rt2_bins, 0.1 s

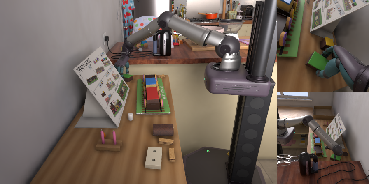R 668 -129 27, 0 0 -100, 25 97 0, 49, tips 15 10 125, 23 74 126, 6 74 125, -10 42 61, -21 40 55. Base. Camera 203 1124 494, 26 -88 -40, -96 -27 -4

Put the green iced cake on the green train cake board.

0 125 127 137 129 127 119 163 128 128 128 128 128 128 128 128 128 128 128 128 128 128 128 128 128 128
